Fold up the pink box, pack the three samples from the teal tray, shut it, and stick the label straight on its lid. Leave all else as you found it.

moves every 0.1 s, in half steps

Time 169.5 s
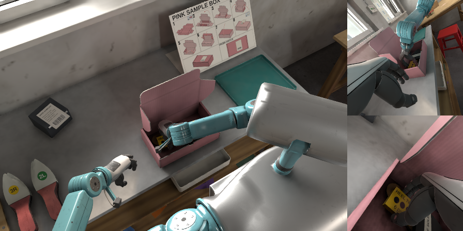C556 R487780413500600500463500593054t516511624i521579625m504579626e568728407 L456750361515598511458517411040t515481624i521426625m504425625e433690266

Rt500498500i500503500m500503500
Rt500496500i500506500m500506500
Rt499497500i500505500
Rt499499500m500503500
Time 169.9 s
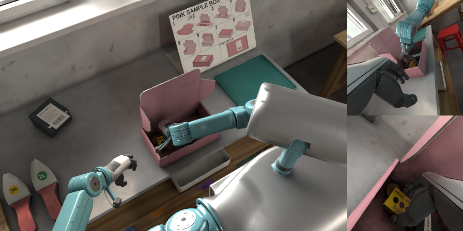C556 R487780413500600500463500593062t516507624i521584625m504585626e568728407 L456750361515598511458517411040t515481624i521426625m504425625e433690266

hold
hold
Rt500501500
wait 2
R505452491 L512504512498484498500t500506500i500494500m500494500
R516408483 L524510526495466497500t500512500i500488500m500488500
R546404485e524474537 L533512531495458495500t500517500i500484500m500484500
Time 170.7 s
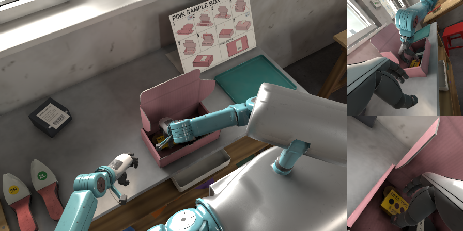C556 R488771411500600500463500593061t515509624i521585625m504585626e568726409 L458751364515598511469516406050t515485624i521421625m504420625e433691268

R576426494 L534510533495458495500t500518500i500483500m500482500
R598450515496496503500 L534510533493458495500t500519500i500485501m500482500
R606470532493490507500 L530510534493458495500t500514499i500487500m500486500
R611484547492486511500e645496546 L530510534495456495500i500492499e492532550
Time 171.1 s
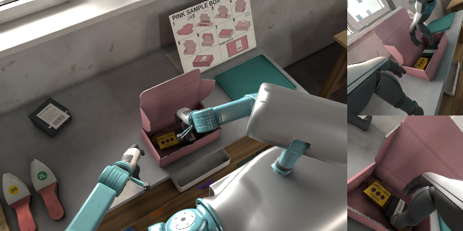C556 R506759413496600498460500592061t515509624i521585625m504585626e585724419 L465753371515598511499512401094t515508624i521399626m504399626e431697275

R610490555490484516500e662486537 L532508535495458497500
R611492559490484516500e671478521 L539506540495470497500
R611494559490484516500e672468501 L546508547495482497500
R609492560490484516500e669452483 L553506554496492499500
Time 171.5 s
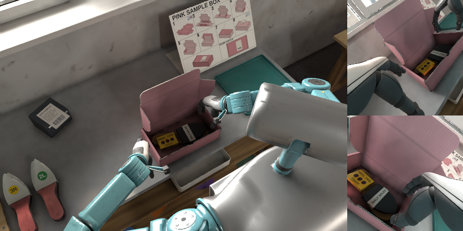C556 R529757425485599491449500586061t515509624i521585625m504585626e620720423 L473755379516598511521508403096t515510624i521398625m504396625e430706289

R603492561489486518500e655440471 L560506557494498499500
R573494579482494529500 L560506559494502499500
R542492601476502538500 L560506561494504499500
R524490610472506543500 L558508562496504501500
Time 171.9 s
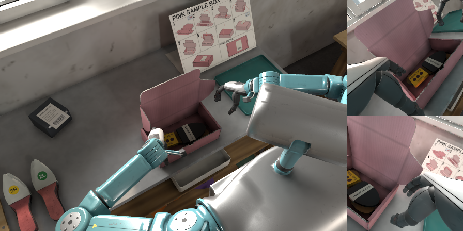C556 R544755441467592478444500583061t515509624i521585625m504585626e646709417 L486756392517598507521503402096t515510624i521398626m504396625e434714310

R513488609473508545500 L555510564496504501500
R489482607475508545500 L545514568e535514579
R463478601478508540500 L538520573
R442482590484506529500 L532522576
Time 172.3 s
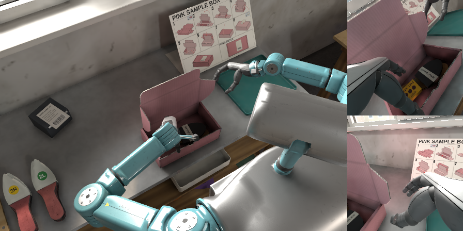C556 R542751463440572465449499586061t515509624i521585625m504585626e643710418 L496759406516599504519501402096t515510624i521398626m504396625e442718327

R438490579493504517500 L529520568
R457496547497502507500 L519512544
R482500515
hold
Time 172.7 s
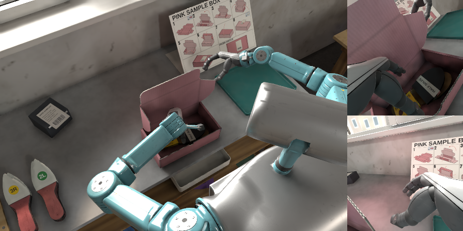C556 R533750474434566463451499587061t515509624i521585625m504585626e631715422 L500762416516599504519501402096t515510624i521398626m504396625e447720335

L500500498
hold
hold
hold
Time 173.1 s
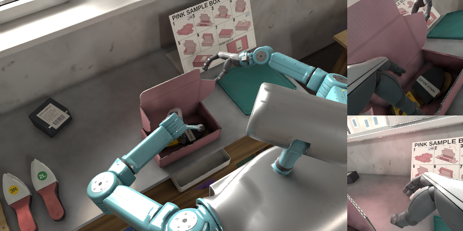C556 R533750474434566464451499587061t515509624i521585625m504585626e631715422 L500762415516599505519502402096t515510624i521398626m504396625e447720335

R499500496
hold
hold
hold
Rt500505500i500494500m500494500 L499534506
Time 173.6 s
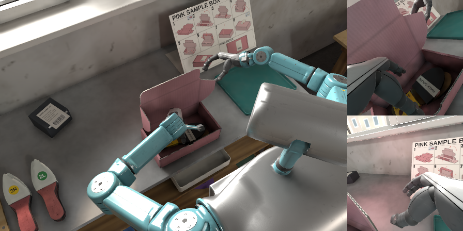C556 R533750473435566464451499587061t515509624i521585625m504585626e631715422 L500762415516599505519502402096t515510624i521398626m504396625e447720335

Rt500511500i500490500m500489500 L500570512
Rt500507500i500495500m500498500 L501588508e519534493
Rt500501500m500499500 L498584502e517530489
Rt500502500i500497500m500497500 L500562500e513524492
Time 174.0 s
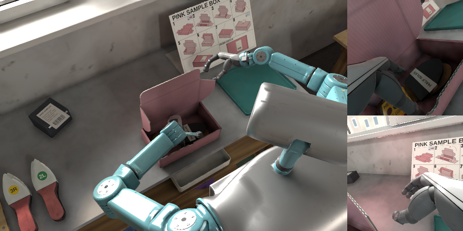C556 R533750473435566464451499587048t515516625i521578625m504580626e631715422 L500778417516599504519501402096t515510624i521398626m504396625e451726333

R495502497t500507499i500494499m500495499 L500540500e509516494
R477506481t501519496i500487498m500492498 L500528500
R462508464t500502500i500499500m500498500 L500524500
R480506449507500505500 L500516498
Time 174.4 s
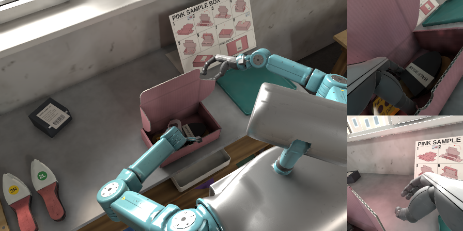C556 R529750469435566464451499587028t516528623i521569624m504573624e630715422 L500784417516599506519503402096t515510624i521398625m504397625e453729332

R509504440513500508500e550494482
R518502436516500510500 L500514498m500499501
R510504434513498508500 Lm500498501
R490504439505498503500t500498500
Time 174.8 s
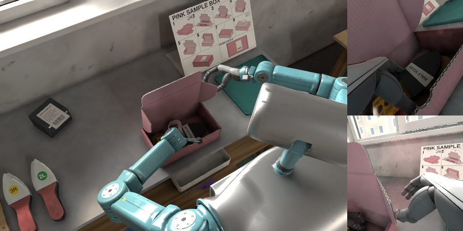C556 R530751456431566471451487586038t515521624i521574625m504574625e640715418 L500784417516598507519504402096t515511624i521398625m504397625e453729332

R471502448494500499500
R451500461487500494500 Lm500497501
R439500471482500491500t503496501
R432498479487500492500
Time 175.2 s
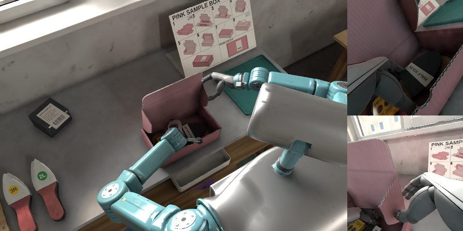C556 R522751447433566466450495587039t513520624i521574625m504574625e635719418 L500784417516599507520504402096t515511623i521398625m504397625e453729332

R435498484491500495500t504497501 Lm500496501
R456500493
Rt503500500
R496500503
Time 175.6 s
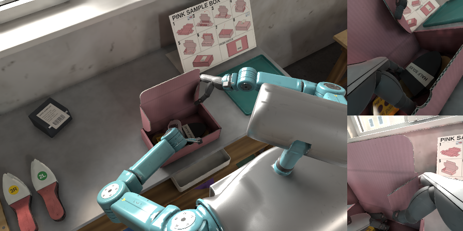C556 R513751445435566463450499587043t515517625i521574625m504574625e627722420 L500784417516598507519504402096t515511624i521398625m504397625e453729332

Rt502502499 Lt501500500m500495500
hold
Rt501503499
R499502504
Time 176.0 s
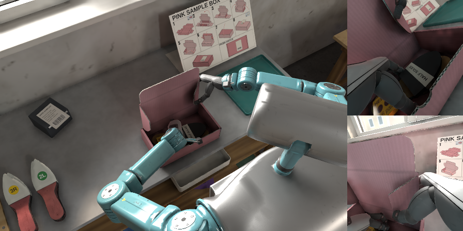C556 R513751445434566463450499587041t516518624i521574625m504574625e627722420 L500784417516599507520504402096t515510624i521398625m504397625e453729332

R499502506 L500514498m500495500
R499502506t501502500
Lm500495500
Rt500503501
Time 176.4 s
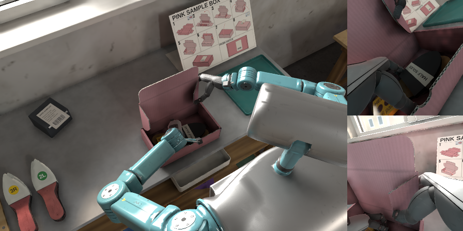C556 R513751445434566463450499587041t517518624i521574625m504574625e627722420 L500784417516599507519504402096t515510624i521398625m504396625e453729332

Lm500494500
Rt499503500
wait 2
Ri500495500m500495500 Lt500500499
R499502504t499501500i500490500m500489500
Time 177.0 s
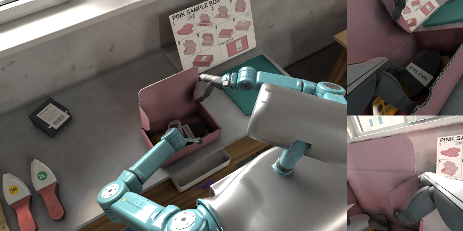C556 R513751445434566463450499587039t516520624i521573625m504573626e627722420 L500784417516598507519504402096t515510623i521398625m505394625e453729332

Rt499500500i500488500m500487500 Li500497499m499497500
Rt499501500i500499500m500491500 Lt500498500m499498500
Rt501514498i500498499m500501499 Lt501496501m499499501
R498502500t503527493i499493496m500500497 Lt501495502i500499500m499500501
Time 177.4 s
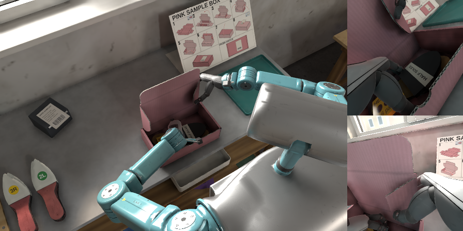C556 R513751446434566463450499587031t515519625i521567625m504564626e626722420 L500784417516598507519504402096t515511623i521396625m504393625e453729332

Rt504534489i499483494m501495496 Lt501494502
Rt503524491m501492496 Lt501495501m499501501
Rt501514495i500482494m501491497 Lm499502501
R501500504t500508498i500484494m500493498
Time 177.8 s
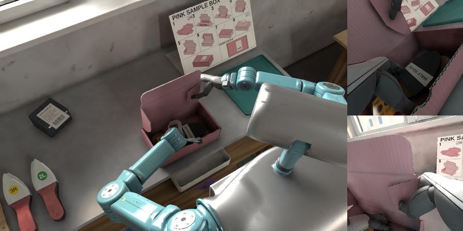C556 R513751445434566463450499587004t517542619i521560623m505561623e626722420 L500784417516598507519504402096t516509623i521396625m504393625e453729332

R499500504t499502500i500488496m500495499 Lt500497500m499503501
R499500504t500505499i499488496m500495499
Rt500508498m500495500 Lm500504501
R498502502i499489497
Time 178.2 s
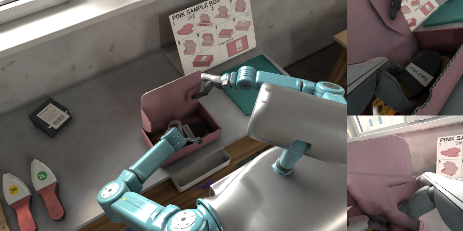C556 R513751446434566463450499587004t516538621i521557623m505558624e626722420 L500784417516598507519504402096t516508623i521396625m504393625e453729332

R499502504t500511497
Rt500512496i499488496m500495498 Lm499504501
R496502503 Lm499505501
R496502503t500512496m500494498
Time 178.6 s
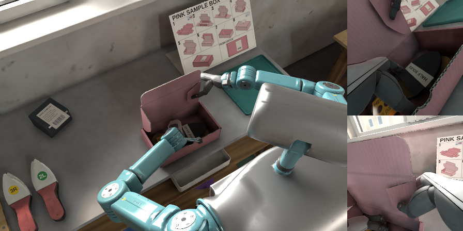C556 R513751447434566463450499587003t516538622i521556624m504557624e626722420 L500784418516598507519504402096t516508623i521396625m504394625e453729332

Rt500514496i499487495m500493498
Rt500515495i499486494m500493497 Lt499497501m500506502
hold
Rt500512496i499491496m500494497
Rt499509497i499492497m500495498
Rt499507498i499494498m501496498 Lm500507501
Rt499506499i499493498
R498504500t499505499
Rt499504499i499494498
